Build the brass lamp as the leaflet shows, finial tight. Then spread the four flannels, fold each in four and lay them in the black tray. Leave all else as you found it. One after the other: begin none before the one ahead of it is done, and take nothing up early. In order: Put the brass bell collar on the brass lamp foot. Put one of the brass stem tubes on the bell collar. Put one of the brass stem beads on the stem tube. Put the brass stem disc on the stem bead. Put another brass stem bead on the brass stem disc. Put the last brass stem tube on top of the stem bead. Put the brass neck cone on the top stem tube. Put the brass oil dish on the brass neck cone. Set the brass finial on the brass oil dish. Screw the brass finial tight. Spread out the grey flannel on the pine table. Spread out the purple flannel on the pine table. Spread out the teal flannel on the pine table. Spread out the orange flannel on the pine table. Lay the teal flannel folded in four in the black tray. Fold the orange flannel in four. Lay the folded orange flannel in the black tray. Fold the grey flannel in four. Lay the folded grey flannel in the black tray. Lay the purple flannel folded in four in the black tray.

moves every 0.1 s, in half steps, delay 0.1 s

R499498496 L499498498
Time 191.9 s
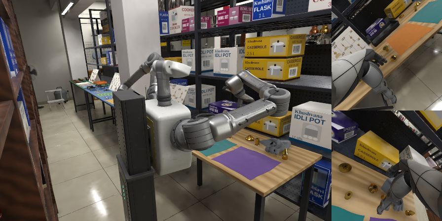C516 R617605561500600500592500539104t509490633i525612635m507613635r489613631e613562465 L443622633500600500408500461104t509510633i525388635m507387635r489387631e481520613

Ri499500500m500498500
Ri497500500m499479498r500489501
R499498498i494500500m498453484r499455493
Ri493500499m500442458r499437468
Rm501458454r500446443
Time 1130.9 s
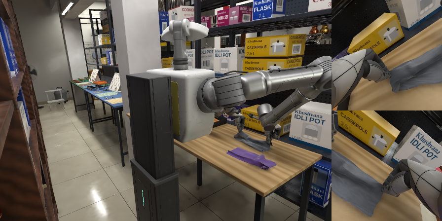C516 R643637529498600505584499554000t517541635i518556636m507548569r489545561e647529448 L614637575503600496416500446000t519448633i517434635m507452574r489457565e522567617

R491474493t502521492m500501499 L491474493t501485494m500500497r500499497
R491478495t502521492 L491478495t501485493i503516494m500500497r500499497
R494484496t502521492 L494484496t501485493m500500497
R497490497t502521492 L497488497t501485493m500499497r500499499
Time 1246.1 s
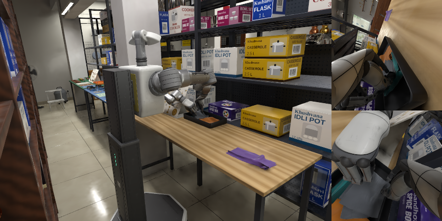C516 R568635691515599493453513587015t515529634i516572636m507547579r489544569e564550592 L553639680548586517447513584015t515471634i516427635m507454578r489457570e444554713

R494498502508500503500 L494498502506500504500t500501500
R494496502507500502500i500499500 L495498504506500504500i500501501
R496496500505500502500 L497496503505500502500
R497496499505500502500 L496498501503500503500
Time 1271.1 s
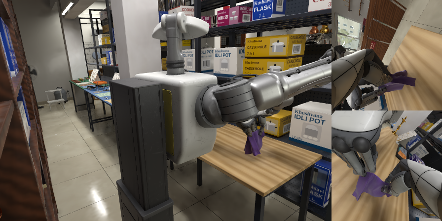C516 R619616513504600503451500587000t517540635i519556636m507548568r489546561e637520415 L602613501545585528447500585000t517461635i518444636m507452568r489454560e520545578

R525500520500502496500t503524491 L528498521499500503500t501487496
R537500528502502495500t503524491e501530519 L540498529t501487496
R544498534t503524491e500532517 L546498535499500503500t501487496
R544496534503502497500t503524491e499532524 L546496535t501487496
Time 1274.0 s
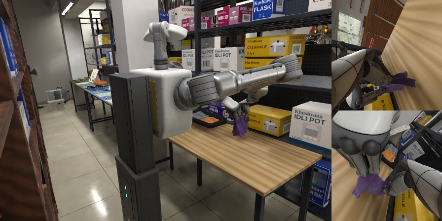C516 R619616582509599505453500589000t517540635i519556636m507548568r489546561e620528482 L603612571543586526447500585000t517461635i518444636m507452568r489454560e508537638

Rt503524491 Lt502486496 B519560498
Rt503524491 Lt502486496 B518557499
Rt503524491 Lt502486496 B517552499
Rt503524491 Lt502486496 B515546499
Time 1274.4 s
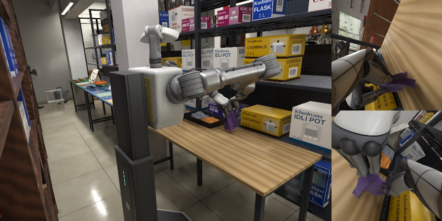C516 R613616608509599505454500589000t517540635i519556636m507548568r489546561e614528507 L596612597543586526448500585000t517461635i518444636m507452568r489454560e502537664

Rt503524491 Lt502486496 B512538499
Rt503524491 Lt502486496 B510531499
Rt503524491 Lt502486496 B507522499
Rt503524491 Lt502486496 B504513500
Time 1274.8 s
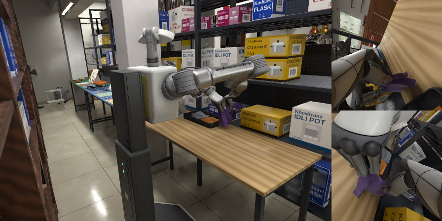C516 R609616623509599505454500589000t517540635i519556636m507548568r489546561e610528520 L593613613543586526448500586000t517461635i518444636m507452568r489454560e499537678

Rt503524491 Lt502486496
Rt503524491 Lt502486496
Rt503524491 Lt502486496
Rt503524491 Lt502486496
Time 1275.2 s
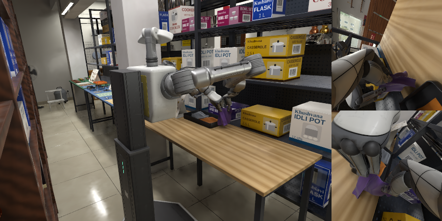C516 R608615625509599505454500589000t517540635i519556636m507548568r489546561e610528522 L592612614543586526448500586000t517461635i518444636m507452568r489454560e498537679

Rt503524491 Lt502486496
Rt503524491 Lt502486496
Rt503524491 Lt502486496
Rt503524491 Lt502486496
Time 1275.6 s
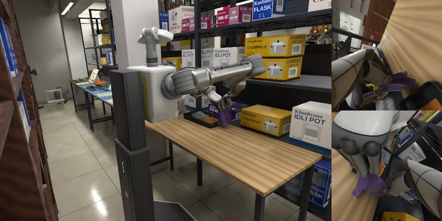C516 R608616625509599505454500589000t517540635i519556636m507548568r489546561e610528522 L592613614543586526448500585000t517461635i518444636m507452568r489454560e498537679

Rt503524491 Lt502486496
Rt503524491 Lt502486496
Rt503524491 Lt502486496
Rt503524491 Lt502486496
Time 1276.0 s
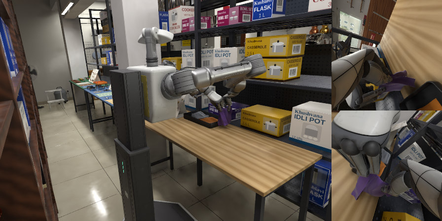C516 R608616625509599505454500589000t517540635i519556636m507548568r489546561e610528522 L592612614543586526448500586000t517461635i518444636m507452568r489454560e498537679

Rt503524491 Lt502486496
Rt503524491 Lt502486496
Rt503524491 Lt502486496
R496502500t503524491 L497502499t502486496
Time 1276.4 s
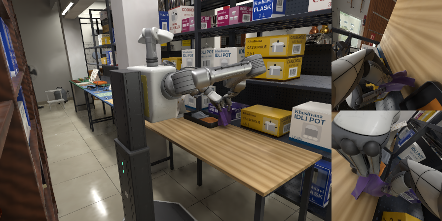C516 R608616625509599505454500589000t517540635i519556636m507548568r489546561e610528522 L592612614543586526448500586000t517461635i518444636m507452568r489454560e498537679

R494508502t503524491 L496508501t502486496
R491514506500498500500t503524491 L493516505500498500500t502486496
R489518511t503524491 L490520508t502486496
R486516514500498500500t503524491 L486516514500498500500t502486496
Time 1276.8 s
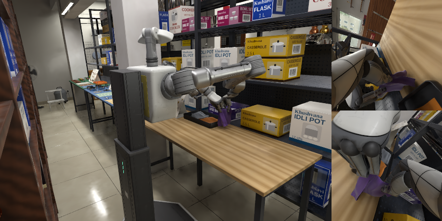C516 R607618626509599505453500588000t517540635i519556636m507548568r489546561e609531524 L591615615543586526447500585000t517461636i518444636m507452568r489454560e497540680

R482510520t503524491 L484510519t502486496
R481504523t503524491 L481506523t502486496
R482500524t503524491 L481502523t502486496
R482500524t503524491 L482500524t502486496
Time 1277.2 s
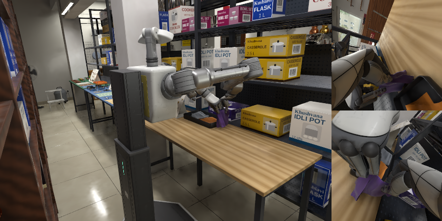C516 R604621631509599505453500588000t517540635i519556636m507548568r489546561e608533529 L588618620543586526447500585000t517461636i518444636m507452568r489454560e492541682

R481502523t503524491e488506529 L484502524t502486496
R481504523t503524491 L484504524t502486496
R483506522t503524491 L484506524t502486496
R483506522t503524491 L483508522t502486496
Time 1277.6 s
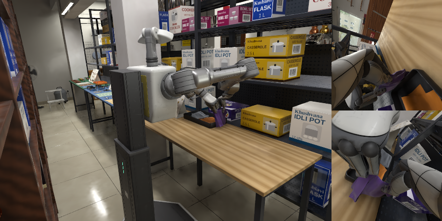C516 R600622637509599505453500588000t517540635i519556636m507548568r489546561e605534535 L584618626543586526447500585000t517461636i518444636m507452568r489454560e486540684

R483506522t503524491 L483508522t502486496
R481508523t503524491 L484508524t502486496
R483508522t503524491 L483508522t502486496
R482508520t503524491 L483508522t502486496
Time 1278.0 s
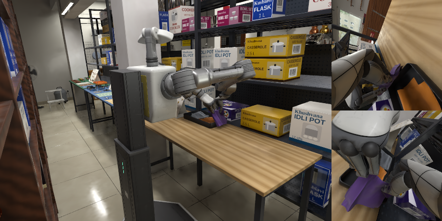C516 R597624643509599505453500588000t517540635i519556636m507548568r489546561e602536540 L581621631543586526447500585000t517461636i518444636m507452568r489454560e481541685

R482510520499500498500t503524491e482512531 L485510521498498501500t502486496
R485510521t503524491e480510536 L485512521497500499500t502486496
R483510522499500498500t503524491e481516533 L484510524497500499500t502486496
R483510522497500497500t503524491e479522530 L483512522497500499500t502486496
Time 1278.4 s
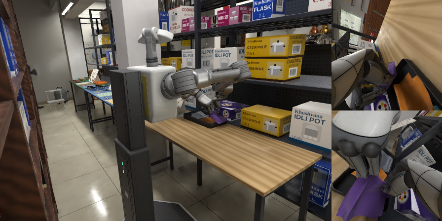C516 R594626648510599504453501588000t517540635i519556636m507548568r489546561e599538547 L577623637543587525447502585000t517461636i518444636m507452568r489454560e475542687

R484510519t503524491e481524527 L484512519t502486496
R484512519497500499500t503524491e479522528 L485512521497500497500t502486496
R484514519497500497500t503524491 L484514519t502486496
R484516519496500495500t503524491 L485516521497500497500t502486496
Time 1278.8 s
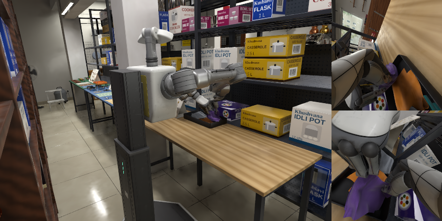C516 R590630653511599501453505588000t517540635i519556636m507548568r489546561e594541553 L574627642544587523447505585000t517461636i518444636m507452568r489454560e470544687

R486516519496500495500t503524491 L486516519494500496500t502486496
R485518517494500496500t503524491 L487520516493500494500t502486496
R486520514492500497500t503524491 L489522515493500494500t502486496
R489518511494500496500t503524491 L490520513494500496500t502486496
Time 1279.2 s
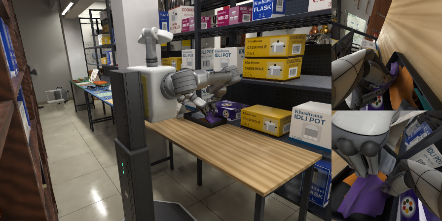C516 R587634658514599496453510588000t517540635i519556636m507548568r489546561e588545559 L571631646547586519447510584000t517461636i518444636m507452568r489454560e463550688

R491514506496500495500t503524491 L493514509495500498500t502486496
R496506501t503524491 L496506501t502486496
Rt503524491 L499500498499500498500t502486496
R499496496500500500500t503524491 Lt502486496
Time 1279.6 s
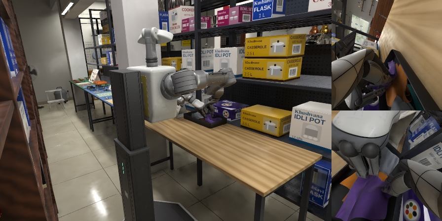C516 R586637660516598493453514587000t517540635i519556636m507548568r489546561e586547562 L570634648549586516447514584000t517461636i518444636m507452568r489454560e461553688

Rt503524491 Lt502486496
Rt503524491 Lt502486496
R499498496t503524491 Lt502486496
Rt503524491 Lt502486496
R499498496t503524491 L497502497t502486496
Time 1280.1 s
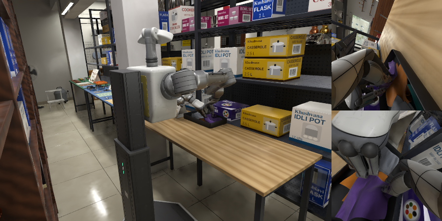C516 R586637660516598493453514587000t517540635i519556636m507548568r489546561e586547562 L570634648549586516447514584000t517461636i518444636m507452568r489454560e461553688

R497498499498500501500t503524491 L497504499t502486496
R496500501497500499500t503524491 L498506501497500499500t502486496
R494502502497500497500t503524491 L496510501495500498500t502486496
R496500500497500497500t503524491 L496510501497500497500t502486496
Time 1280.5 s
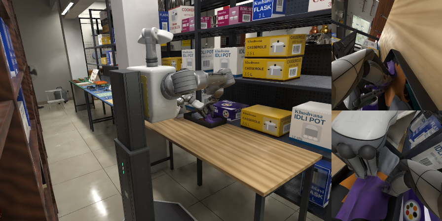C516 R586637660517598491453516587000t517540635i519556636m507548568r489546561e584548564 L570636649550586515447516584000t517461636i518444636m507452568r489454560e460555688

R496498500t503524491 L496508501t502486496
Rt503524491 L497504499499500498500t502486496
R499498496t503524491 L499500498t502486496
Rt503524491 Lt502486496
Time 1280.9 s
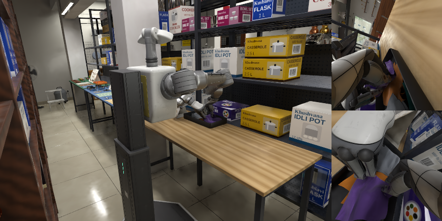C516 R586637661517598490453517587000t517540635i519556636m507548568r489546561e583549564 L569637649551585514448518583000t517461636i518444636m507452568r489454560e459557687

Rt503524491 Lt502486496
Rt503524491 Lt502486496
Rt503524491 Lt502486496
Rt503524491 Lt502486496
R498496494t503524491 L500496496t502486496
Rt503524491 Lt502486496
Rt503524491 L499498496t502486496
Rt503524491 Lt502486496
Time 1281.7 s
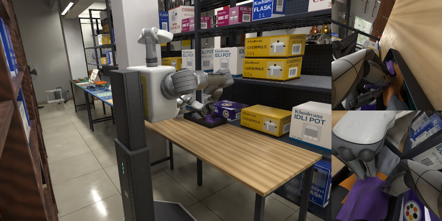C516 R586637661517598490453517587000t517540635i519556636m507548568r489546561e583548564 L570637649551585514448518583000t517461636i518444636m507452568r489454560e459557687

Rt503524491 Lt502486496
Rt503522491i503478490 Lt502487496i502511496
R497498497t501512495i501490495m500499504r500499503 L497498499501500502500t501494498i501503499m500501504r500501503
R496496500t499497498i499507499m500500507r500499506 L498498501503500501500t499505498i499489500m500501506r500503507
R496496501503500501500t498488499i498517499m499499511r500500508 L496496501503500501500t498511499i497480501m500502509r500503508
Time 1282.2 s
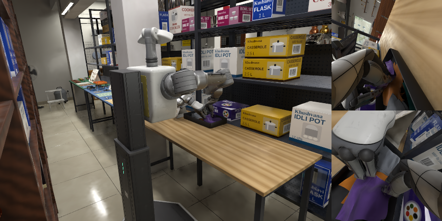C516 R585637661517598490453517587000t517540634i518558635m507547571r489545564e583548565 L569637650550585515448517584000t516462635i518443636m507453571r489455563e459556687

R494496502505500502500t498486500i498518500r500499506 L494496502503500503500t498512499i497478500m500501508r500502507
R494496502505500502500r500499505 L495496504505500502500i499489499m500500503r500500505
R494496502505500502500t499496500i499504500m500500502r500498503 L495496504505500502500t499503500i500499499m499500502
R494496502505500502500 L495498504503500503500m499499502
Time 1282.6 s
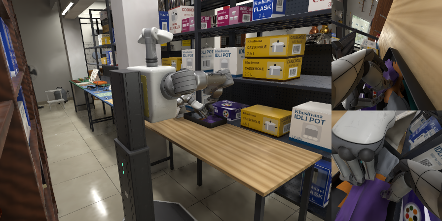C516 R584637662515599493453513587018t515527634i516575635m506547580r489544571e583549564 L568636651549586517447513584018t515473634i516425635m507453578r489457571e459554688

R494496502i500499500 L495498504503500503500
R494496500503500501500 Lt500499500
R496496500503500501500t500501500 L497498499503500501500m500500501
L497498499
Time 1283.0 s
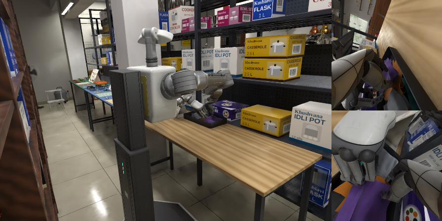C516 R584637664514599495453511587017t515527634i517574635m507547580r489543571e583550564 L568636652548586519447511584017t515473634i516426636m506453580r489457572e460552688

hold
hold
R496496500503500501500 L496496501503500501500
R491494506505500502500 L492494507505500502500
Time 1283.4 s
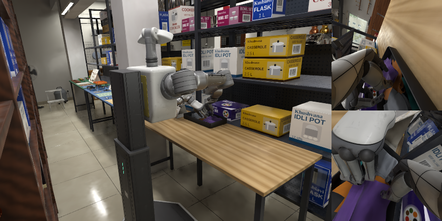C516 R583637664514599496453510587017t515528634i517574635m507547580r489543571e583550564 L567636653547586519447510584017t515472634i516426636m507453580r489457572e460551688

R489492511508500503500e491510506 L490492513507500506500
R486490514510500504500e491508506 L487492516509500507500
R486488514510500504500 L487488516509500505500
R487484511509500505500 L488486513508500503500
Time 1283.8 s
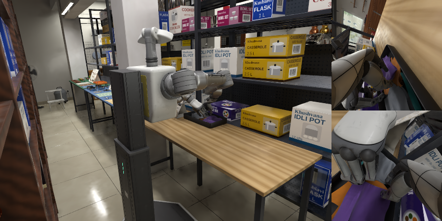C516 R581635668511599502452503588017t515528634i517574635m507547580r489543571e583550564 L565635657544587524447503585017t515472634i516426636m507453580r489457572e461544688

R490478508 L490480508505500502500
R494474500 L493476503
R495472498 L495472498501500502500
R495470498 L497470497
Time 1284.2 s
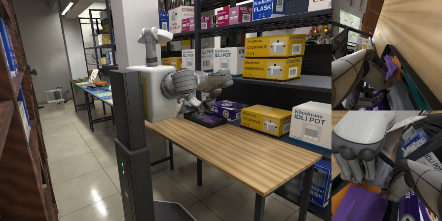C516 R579631670509599504452501588017t515528634i517574635m507547580r489543571e583548564 L563630658543586526447500585017t515472634i516426636m507453580r489457572e460538688

R493470494 L497472497
R494472491 L495472493
R495472487 L495474487
R494472485e508476493 L494474485
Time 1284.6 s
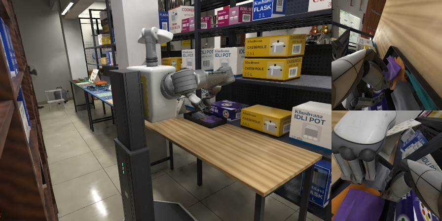C516 R578625669509599504452501588017t515528634i517574635m507547580r489543571e585543563 L562624657543586526447500585017t515472634i516426636m507453580r489457572e459533688

R493474483e510474492 L493474483
R495474481e507478491 L493474483
R493474481 L495474483
R495476483 L495476483
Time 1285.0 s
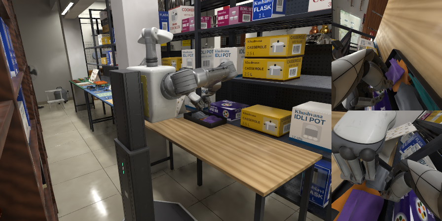C516 R577620665509599505452500588017t515528634i517574635m507547580r489543571e588536560 L561619654543587526447500585017t515472634i516426636m507453580r489457572e458529688

R493474483 L496476484
R493474481 L494476485
R494480485 L495480487
R497484488 L497486488
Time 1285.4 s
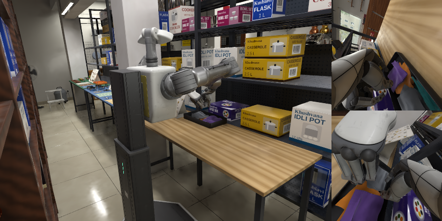C516 R576615663509599505452500588017t515528634i517574635m507547580r489543571e590531558 L560614652543586527447500585017t515472634i516426636m507453580r489457572e457525687

L499492492
hold
hold
R497498497
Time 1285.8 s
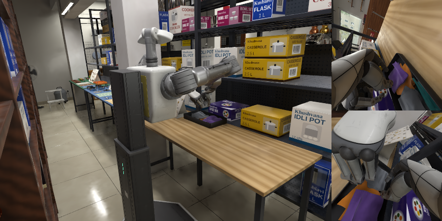C516 R576614662509599504452501588017t515528634i517574635m507547580r489543571e590530557 L560614651542587526447500585017t515472634i516426636m507453580r489457572e457524687

R498496494t500497500i500502500 Lt500502500i500499500
R500496489t499494500i500506500 L499496496t499505500i500495500
R504496483501502502500t498491500i499509500 L499494496500498500500t499508500i500492500
R506494476501504502500t498489500i499510500 L499494496499498503500t499510500i500490500
R510490470t498489500i500511500e509480486 L496494495499498503500t498511500i500489500
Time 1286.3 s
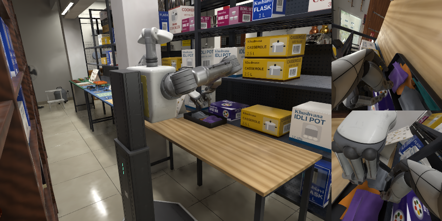C516 R577614660509600504453500588027t514521634i516582635m507547580r489543571e592528555 L560613651542587526446500584026t514478634i516420636m507453580r489457572e457523687

R509490468500504500500t498489500i500511500e509480486 L496492495t498511500i500489500
R507490469t498489500i500511500e512488482 L497492497499498503500t498511500i500489500
R507492469499502503500t498489500i500511500e512492482 L499492496499498503500t498511499i500489500
R512490470499504503500t498489500i500511500e512488480 L499492496499498503500t498511499i500489500
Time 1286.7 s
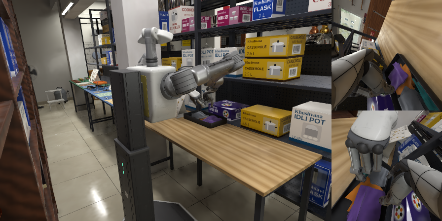C516 R579612654509600504455500590048t511507634i516595636m507547580r489543571e594522551 L559612651540588526445500584046t512492635i516406636m506453580r489457572e458521686

R509492468t498489500i500511500 L496492495499498503500t498511500i500489500
R508492467500504500500t498489499i500510499 L496492495499498503500t498511500i500490499
R507492469t499492499i501507499 L497492497t498509499i500492498
R509492468498504501500i500503499 L499492496498498501500i500495499
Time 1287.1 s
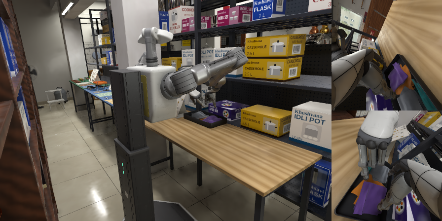C516 R581611648508600504458500591070t509493634i516610635m507547580r489543571e596517546 L559611650538589526444500583068t509506634i516392635m506453580r489457572e458519686

R509492468 L499492496499496503500
R509492468499504503500 L497492497
R509492468 L496492495499498503500
R509490468500504500500 L496492495
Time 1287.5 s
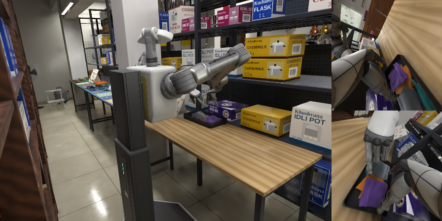C516 R584609642506600503460500592073t509490633i516612634m507547580r489543571e599514541 L558610650536589526442500582073t509510633i516388634m506453580r489457572e458517685

R507492469e504484483 L498492494499498503500
R509492468500502500500e506488483 L497492497
R507492469499504503500e509494479 L497492497499498503500
R509492468499504503500e509494479 L498492494
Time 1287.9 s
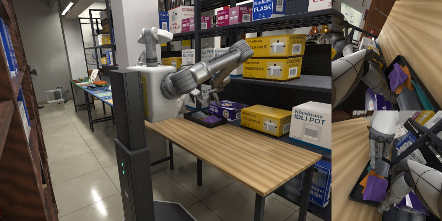C516 R586608636506600503462500593073t509490633i516612634m507547580r489543571e599509536 L558608650535590525441500581073t509510633i516388634m506453580r489457572e458515685

R509492468e507492480 L498492494499498503500
R507492469500504500500e507494480 L497494497499496503500
R505494474e508498482 L499494496
R501496480498502501500e506502489 L499494496
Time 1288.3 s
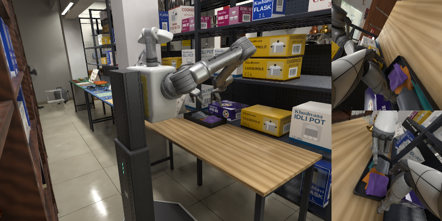C516 R588606630505600502465500594073t509490633i516612634m507547580r489543571e600506532 L557607650533591525440500580073t509510633i516388634m506453580r489457572e458513684

Re504504494
R498500494
hold
hold
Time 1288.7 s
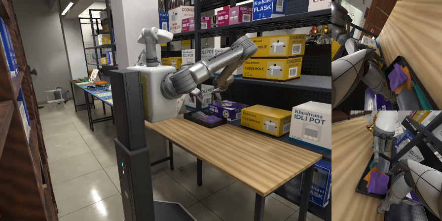C516 R589606628505600501465501594073t509490633i516612634m507547580r489543571e601506531 L557607650533591525440500580073t509510633i516388634m506453580r489457572e458513684

hold
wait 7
B499500500
B490500500
B476500500
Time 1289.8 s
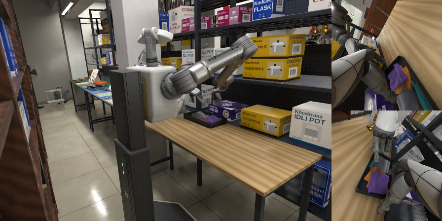C516 R588607628505600501465501594073t509490633i516612634m507547580r489543571e599506530 L557607649532591525440500580073t509510633i516388634m506453580r489457572e457513683

R491494493502500499500 L493494492500500500500 B462500500
B451500500
B444500500
B445500500
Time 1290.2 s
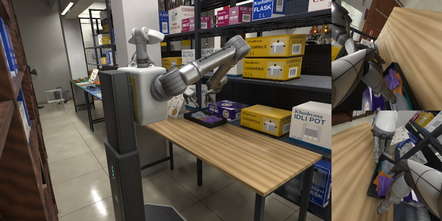C516 R570605616505600502465500594073t509490633i516612634m507547580r489543571e582505519 L538606638532591525440500580073t509510633i516388634m506453580r489457572e439512673

L504502500 B450500500
B459500500
B472500500
B488500501
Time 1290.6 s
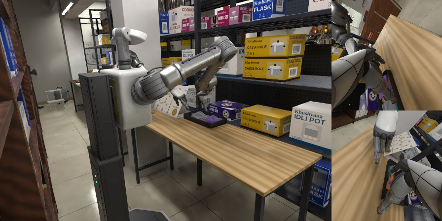C516 R554606607505600502465500594073t509490633i516612634m507547580r489543571e567507510 L523606628533591525440500580073t509510633i516388634m506453580r489457572e425512663

hold
hold
hold
R493494492
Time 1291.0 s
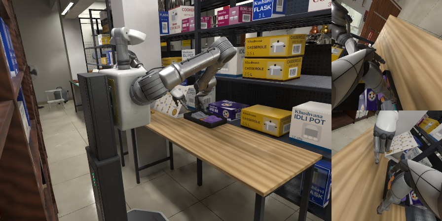C516 R555607608505600501465500594073t509490633i516612634m507547580r489543571e567507510 L524607629532592524439500580073t509510633i516388634m506453580r489457572e424512663

hold
hold
hold
hold
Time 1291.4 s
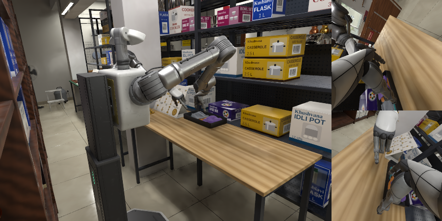C516 R554606607505600502465500594073t509490633i516612634m507547580r489543571e566506510 L522606628532591525439500580073t509510633i516388634m506453580r489457572e424512663

hold
hold
hold
hold
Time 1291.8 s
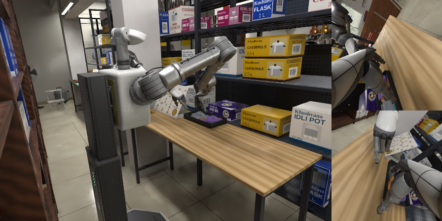C516 R554606607505600502465500594073t509490633i516612634m507547580r489543571e566506510 L523607628532591525439500580073t509510633i516388634m506453580r489457572e424512663

hold
hold
hold
hold
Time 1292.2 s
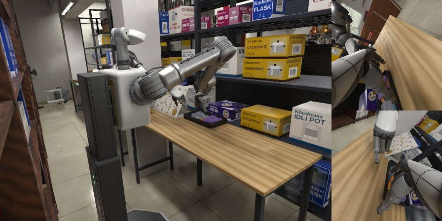C516 R554606607505600502465500594073t509490633i516612634m507547580r489543571e567506510 L523607628532591525439500580073t509510633i516388634m506453580r489457572e424512663

hold
hold
hold
hold
